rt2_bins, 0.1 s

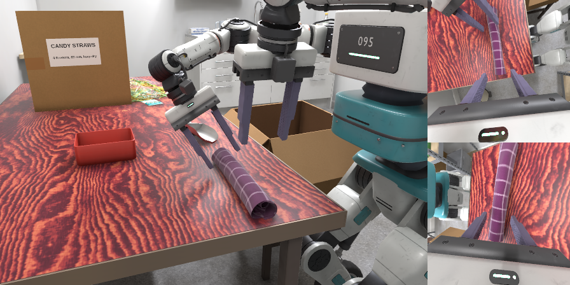R 474 -78 52, -47 24 -85, 87 -5 -50, 69. L 466 125 173, -1 -21 -98, -100 5 0, 69. Camera 747 670 385, -30 -89 -35, -95 32 -1

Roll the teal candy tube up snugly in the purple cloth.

0 130 125 144 127 114 128 118 128 128 128 128 128 128 117
